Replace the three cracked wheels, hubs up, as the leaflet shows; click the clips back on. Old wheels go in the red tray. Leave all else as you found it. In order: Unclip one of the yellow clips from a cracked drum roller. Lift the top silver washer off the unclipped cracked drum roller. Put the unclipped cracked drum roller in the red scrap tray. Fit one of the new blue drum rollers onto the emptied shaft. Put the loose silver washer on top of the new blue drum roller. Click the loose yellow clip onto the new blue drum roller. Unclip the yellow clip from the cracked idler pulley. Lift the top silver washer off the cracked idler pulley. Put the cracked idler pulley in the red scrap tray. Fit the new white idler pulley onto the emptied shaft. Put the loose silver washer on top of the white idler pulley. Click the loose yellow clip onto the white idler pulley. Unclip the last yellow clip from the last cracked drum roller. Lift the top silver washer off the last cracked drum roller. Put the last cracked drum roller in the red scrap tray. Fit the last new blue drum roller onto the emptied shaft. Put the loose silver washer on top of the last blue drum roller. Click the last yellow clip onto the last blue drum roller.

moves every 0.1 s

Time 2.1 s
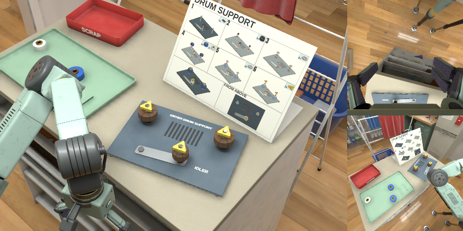C547 R460712361500600500408500538120e427680440

hold
B503502498
B510506492
B521513484
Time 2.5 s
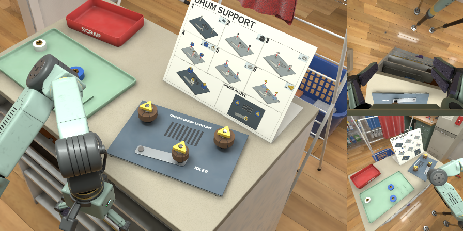C547 R461712362500600500408500539120e428680441

B533519477
B542525470
B549529465
B555532460
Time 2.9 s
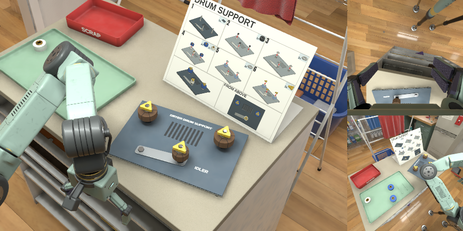C547 R461712374500600500412500548120e435680454

B557533459
B558533458
B556532459
B554531461
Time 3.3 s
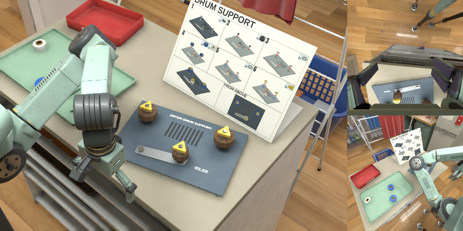C547 R464712389500600500418500558120e448680472

B547528466
B539523472
B530517478
B519511486
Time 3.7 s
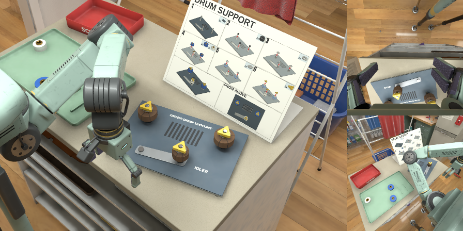C547 R467712399500600500423500564120e458680483

B509505493
hold
hold
hold
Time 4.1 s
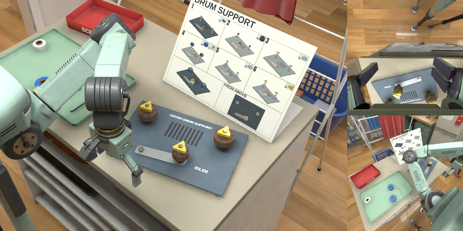C547 R467712399500600500424500564120e460680485

hold
hold
hold
R502501509500493500467
R504502519500487500500
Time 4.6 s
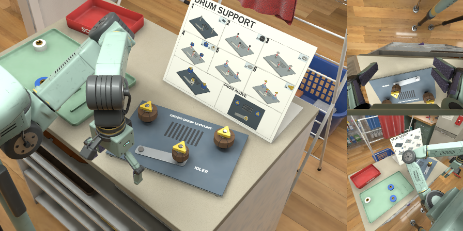C547 R468713402500600500420500559119e459680486

R505502524500483500500
R505502526500481500500
R505502526500481500500
R505502526500481500500
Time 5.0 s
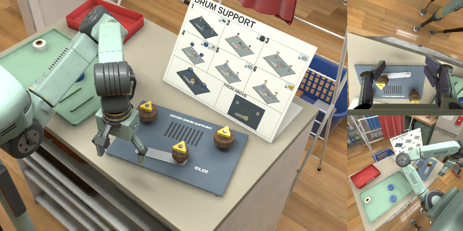C547 R470714412500600499407500536088e450681495

R506502526501481500500
R506502526501482500500
R505502526500481500500
R505502526500481500500
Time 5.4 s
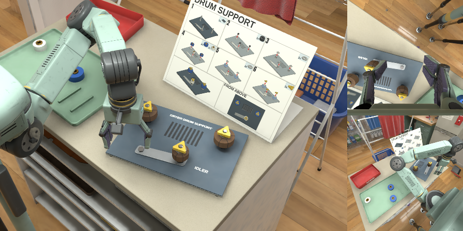C547 R472714423500600499400500509087e441681502

R505502526501481500500
R506502526501481500500
R505502526500481500500
R505503527500481500500
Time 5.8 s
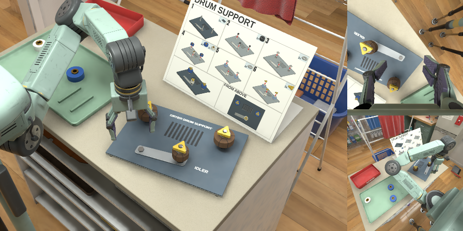C547 R474715434500600500402500481087e432681508

R505503526500481500500
R506502525501481500500
R506502526501481500500
R506502526500482500500
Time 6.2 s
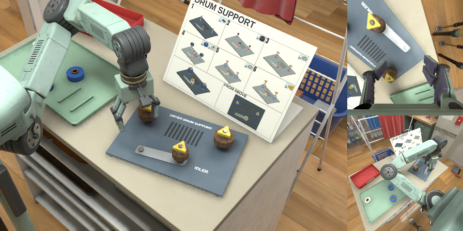C547 R477716445500600500410500456087e423682512

R505502526500481500500
R505502526500481500500
R505502526501482500500
R506502526501481500500
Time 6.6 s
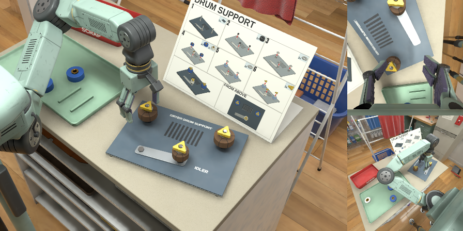C547 R479717456499600500426500433087e415682514

R506502526500481500500
R505503525500481499500
R505505525501481499500
R505508524501482500500
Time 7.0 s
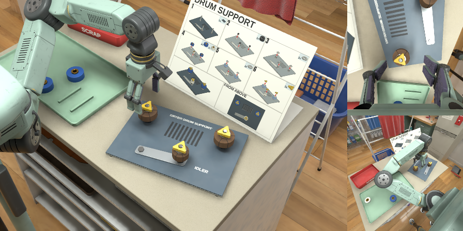C547 R481719467500600500447500415087e408681515

R504512517500485500500
R502514509500489500500
R501510504500493500500
R500504501
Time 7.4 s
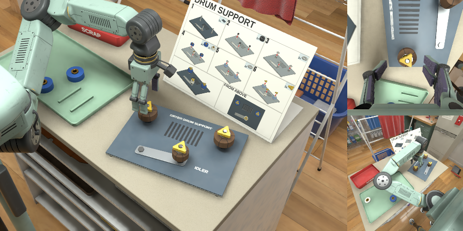C547 R482724471500600500460500408087e406681515

hold
hold
R500506499500500500460
R499512499500500500460
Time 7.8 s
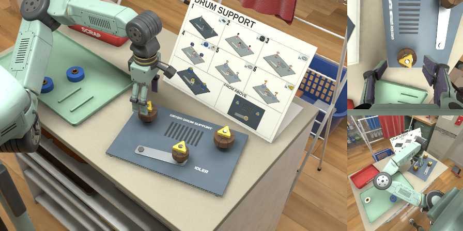C547 R482725470500600500460500408083e406682515

R499512499500500500460
R500507499501500500460
R500502500501500500460
R500501500500500500460
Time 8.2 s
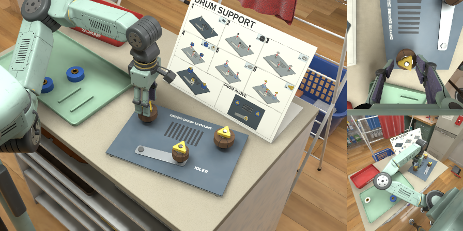C547 R482728470500600501460500408050e406683516

hold
R500500500
hold
hold
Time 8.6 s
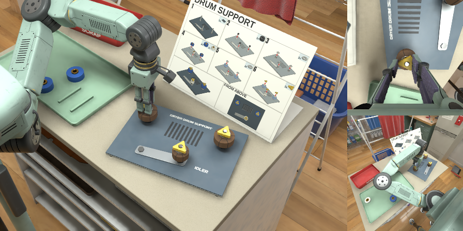C547 R481728470500600500460500408033e406683516

hold
hold
R500499499
hold
hold
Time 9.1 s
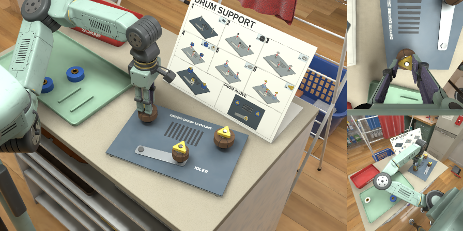C547 R482728470500600500460500408032e406683516

R500496499
R500493499
R500491500
R502490499
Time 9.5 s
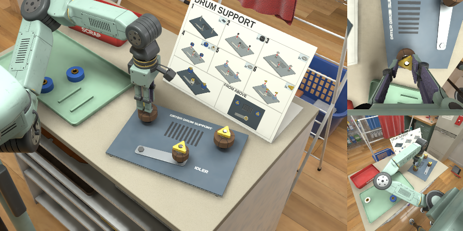C547 R482726470500600500460500408032e406682516

R509489495
R519491491
R529498487
R532508486
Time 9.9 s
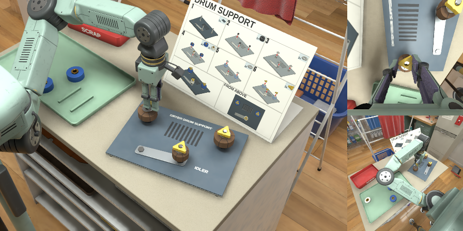C547 R489722467499600500460500408032e413679513

R528523488
R520536491
R511539495
R504533498
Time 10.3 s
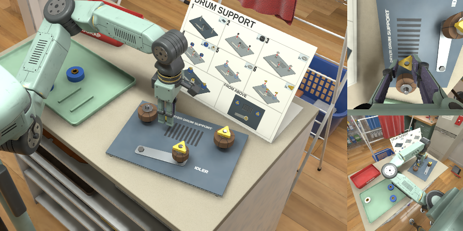C547 R498735463499600500460500408032e423683512

R501522500
R500513500
hold
R499502500
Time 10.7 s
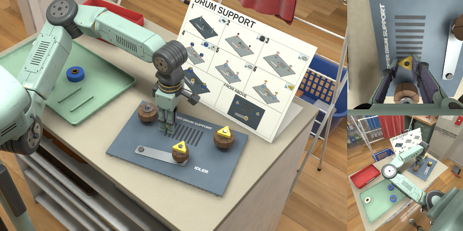C547 R498741463500600500460500408032e423686513

hold
hold
R500499500500500500540
R500497500500500500540
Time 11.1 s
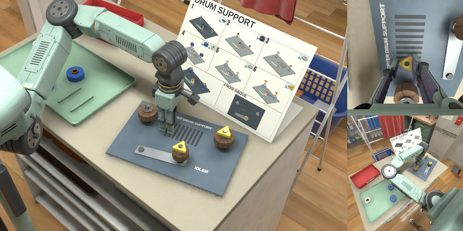C547 R498741463500600500460500408033e423686513

R500494500500500500540
R500488500500500500540
R498477501500500500539
R494466502
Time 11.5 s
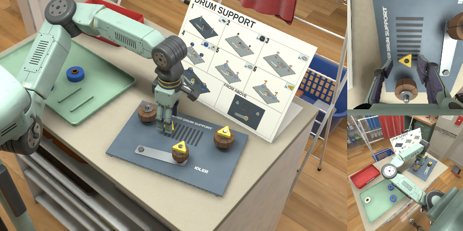C547 R497736463500600500460500408064e422683513

R485462505
R476464509
R468474512
R467486513
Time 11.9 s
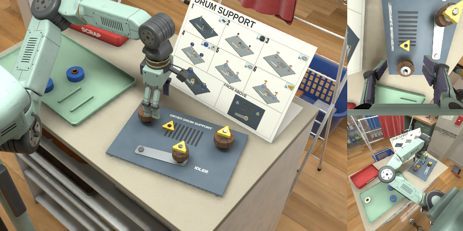C547 R488722466500600500460500408086e413678513

R475500510
R486509506
R495509502
hold
